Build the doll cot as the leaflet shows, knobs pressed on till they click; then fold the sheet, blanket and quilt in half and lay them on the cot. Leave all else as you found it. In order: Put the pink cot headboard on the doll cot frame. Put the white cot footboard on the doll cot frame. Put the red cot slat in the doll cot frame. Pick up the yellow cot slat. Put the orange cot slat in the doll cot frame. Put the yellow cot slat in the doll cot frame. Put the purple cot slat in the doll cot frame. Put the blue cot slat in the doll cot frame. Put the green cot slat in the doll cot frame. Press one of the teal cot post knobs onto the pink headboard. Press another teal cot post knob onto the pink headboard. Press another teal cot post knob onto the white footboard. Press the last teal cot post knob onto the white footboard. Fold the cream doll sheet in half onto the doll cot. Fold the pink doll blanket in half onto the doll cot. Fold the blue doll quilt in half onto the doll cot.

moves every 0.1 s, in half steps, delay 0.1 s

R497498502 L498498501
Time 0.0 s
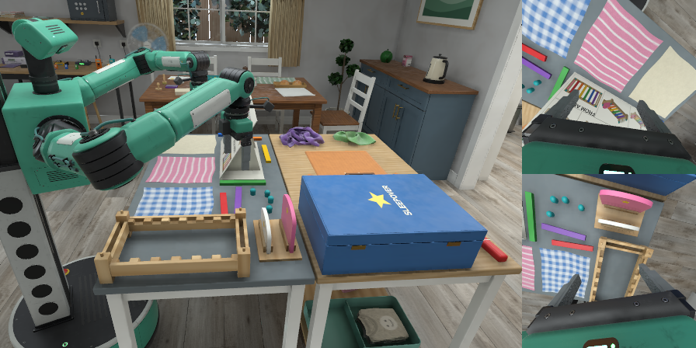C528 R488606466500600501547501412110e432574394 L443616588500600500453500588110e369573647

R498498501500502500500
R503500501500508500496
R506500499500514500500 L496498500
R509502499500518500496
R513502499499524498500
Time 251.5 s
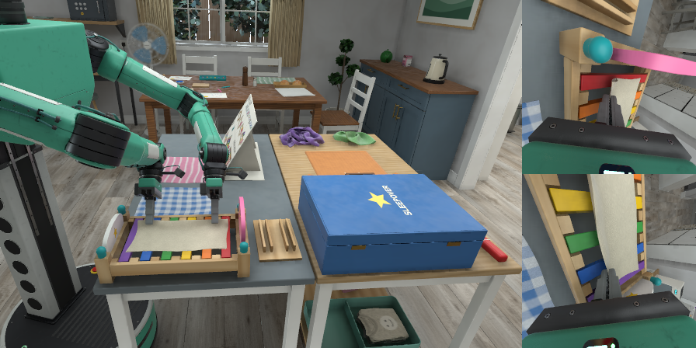C528 R425657454507576436508436424002e422571408 L473657457506577436508436424002e436602579

hold
hold
R499498498
L496498498
R499498498
L498498497
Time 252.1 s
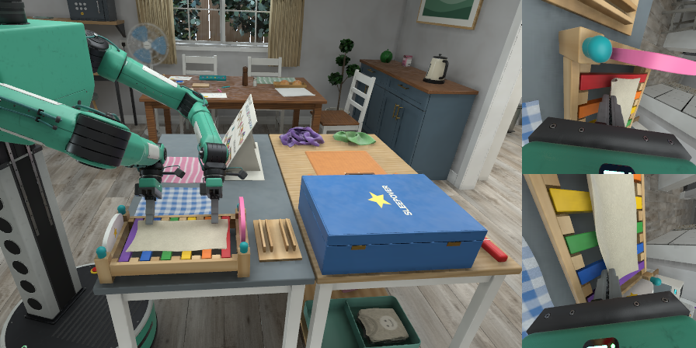C528 R425657454507577436508436424002e422571408 L473657457506577436508436424002e436602579

hold
hold
L497498499
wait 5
R498494497500500500516 L499494498500500500516
R500490496 L498492497
R498492497 L498492497
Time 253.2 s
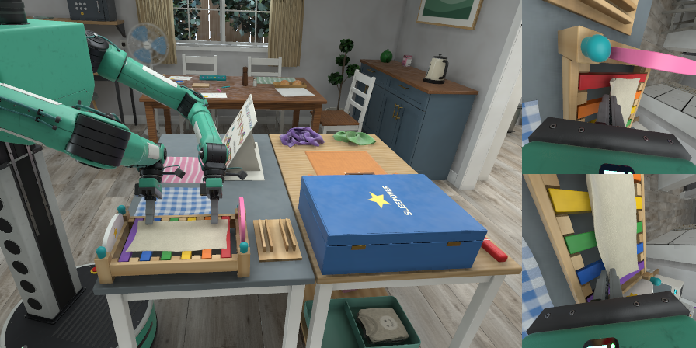C528 R425657454506576436508436424015e422570408 L473657456506577436508436424006e436602578

hold
hold
hold
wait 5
R496494509 L496492509
R496488521503500501504 L495486519502500499504
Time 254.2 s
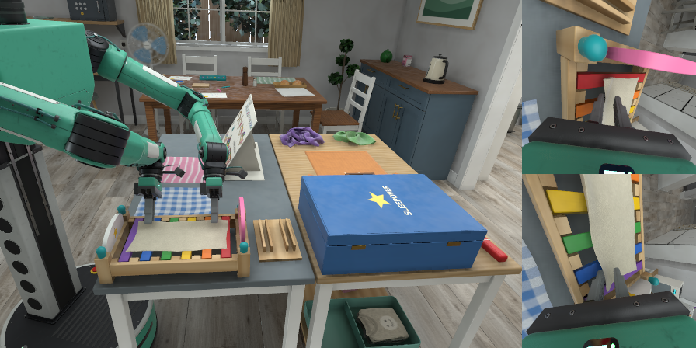C528 R425656454506576436508436424018e422570407 L473656456506577436508436424018e436601578

R493480532504500500500e509480523 L495480531504500500500
R494474536507500500504e512466528 L494474536507500500504
R494470536514500501500e509462511 L494468536514500501500
R495466531520500502505e501470483 L495466531520500502505
R496464521524500502500 L495462519525500503500
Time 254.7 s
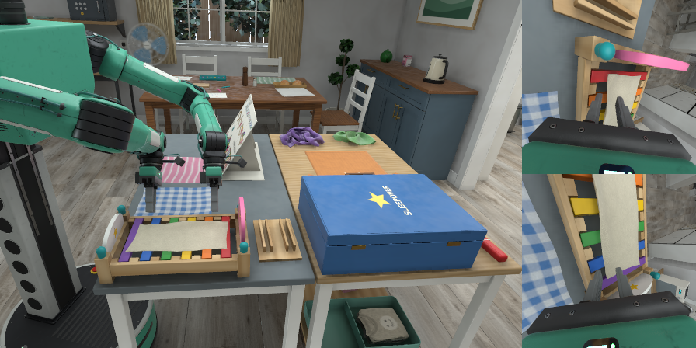C528 R424650463506581442508442419031e424564412 L472650465506581442508442419031e437597584

R497464514527500502504 L495464515528500504504
R496464512528500504500 L497464514528500504500
R498464515528500504504 L497464514528500504504
R500466516527500502500 L499464514527500502500
R501468518527500502504 L503464517527500502504
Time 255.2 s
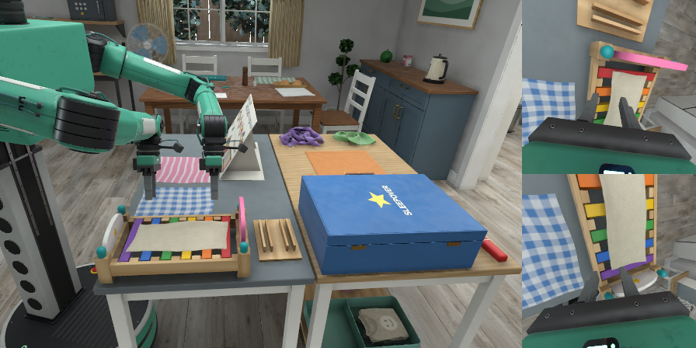C528 R424641467504593464510464407039e422559401 L471641469503593463510463407039e443587580

R501468518527500502500 L503466517528500504500
R501468518527500502504 L503466517528500504504
R503470517525500503500 L503468517527500502500
R502472515524500504500 L502472515524500502500
R502476515520500502500 L503474512520500502500
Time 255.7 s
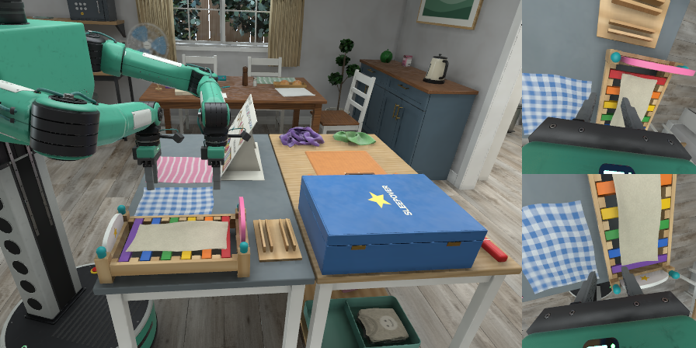C528 R425633472501599487510487401047e418557390 L473633474501599487510487401047e448577573

R500480512517500501503 L502476511517500501503
R501484509513500502500 L501484509513500502500
R499488505510500501500 L500488504510500501500
L499494503
R498498501
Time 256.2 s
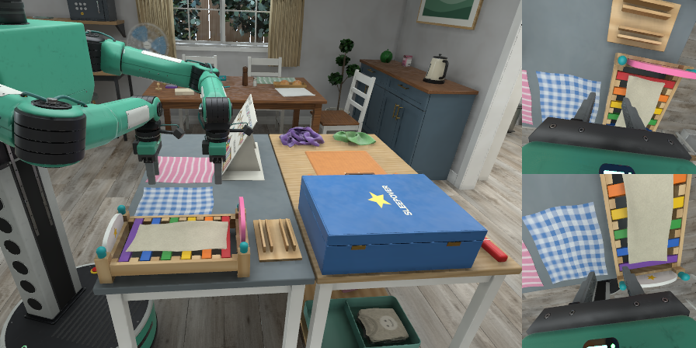C528 R425629474500600500510500401050e415558384 L474629476500600500510500401050e450572567

hold
hold
hold
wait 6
B499501500
B497507500
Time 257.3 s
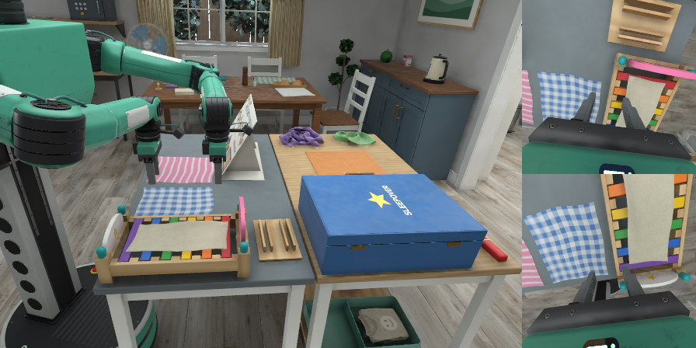C528 R425629474500600500510500401050e414558383 L474629476500600500510500401050e450572567

B493515500
L497496507 B488523499
B484531500
B481539500
B478546500
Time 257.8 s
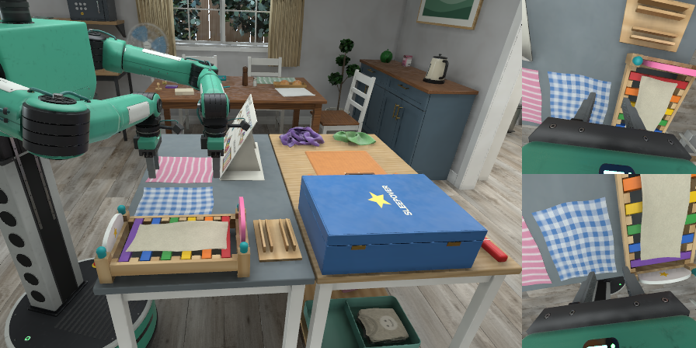C528 R422629486500600500510500401050e412558393 L471628488500600500510500401050e448572577

B475551499
B472556499
B470560499
B469563500
B468564500
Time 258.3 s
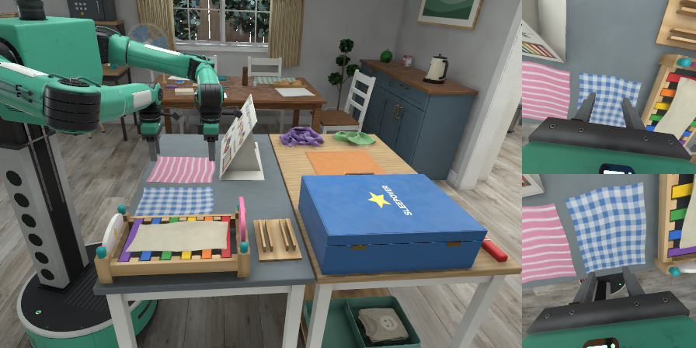C528 R414629517500600500510500401050e404558423 L463628518500600500510500401050e440572606

B468564500
B469564499
B470562499
B471559500
B473554500
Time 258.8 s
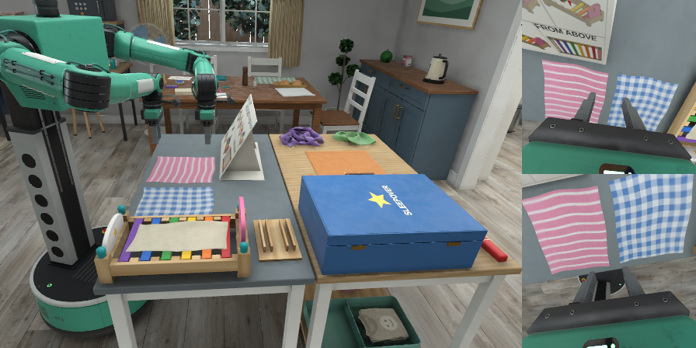C528 R406629553500600500510500400050e395558459 L454628555500600500510500400050e432572642

B475549500
B479543499
B482536500
B486528500
B490521500
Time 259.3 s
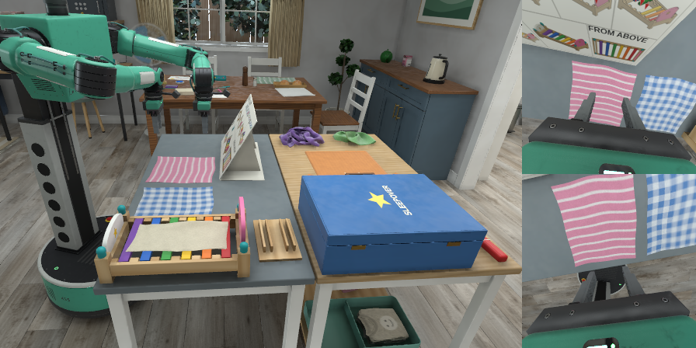C528 R399629578500600500510500400050e388558485 L448628580500600499510499400050e425572669

B495512500
hold
hold
hold
hold
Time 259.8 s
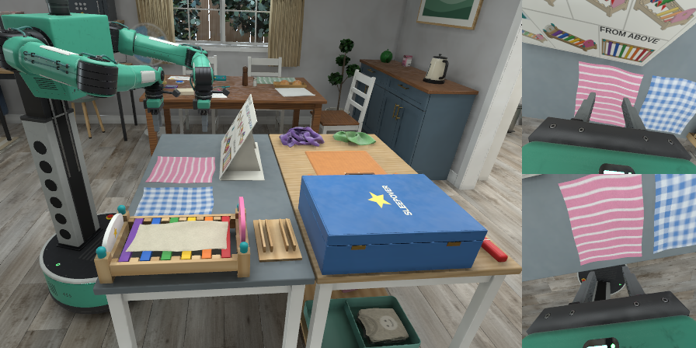C528 R399629582500600500510500400050e387558492 L447629584500600500510500400050e424572675

hold
hold
R498498501
hold
hold
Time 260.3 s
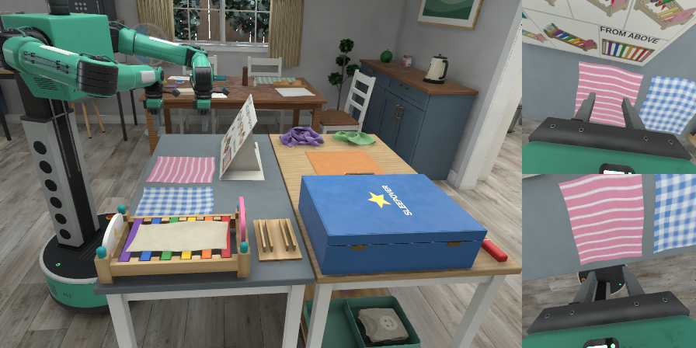C528 R398629583500600500510500400050e387558492 L447628584500600500510500400050e424572675

hold
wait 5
R497510499 L497510499
R497526499 L497524499
R497542499 L497542499
R497554502500502500500 L498556497500502500500
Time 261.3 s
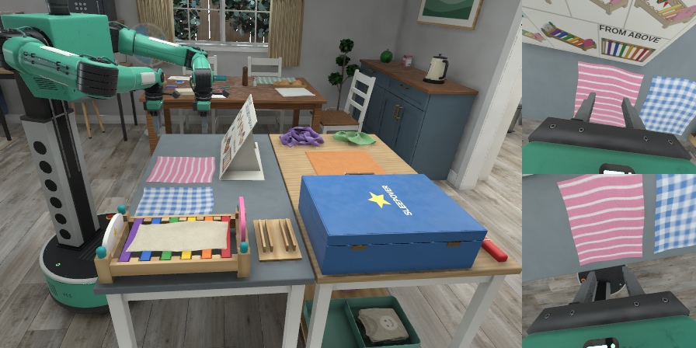C528 R398631582500600500510500400050e387559492 L447631584500600500510500400050e423573675

R496572500 L495572496
R497582499 L495582496499502498500
R495588499 L496588498
R496588500500502500500 L498588497499502498500
R496584500 L496584498
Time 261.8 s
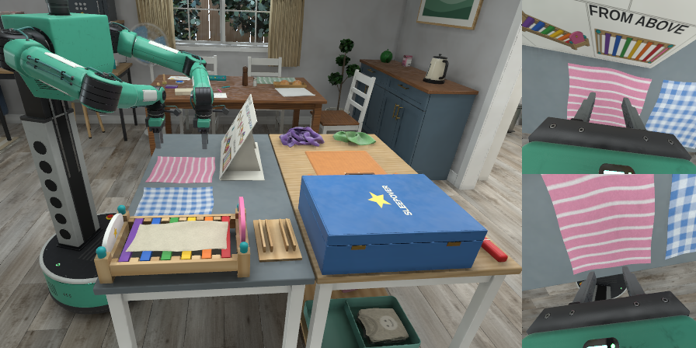C528 R398651582500600500509500400050e386571494 L446650583500600500508500400050e421582673

R497576499502502499500 L495576496
R497564499 L495566496498502501500
R497554499 L496554498
R497540499 L499538498499502498500
R496528500 L497528499
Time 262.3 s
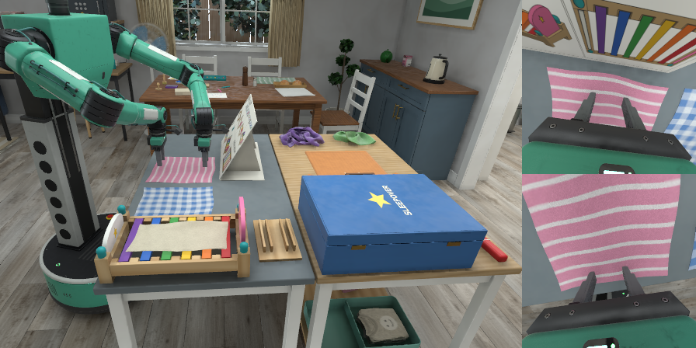C528 R398670582500600500507500400050e384582496 L446670582499600499507499400050e418592669

R497512499
R498502501 L498502501
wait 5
R498498501 L498498501
hold
hold
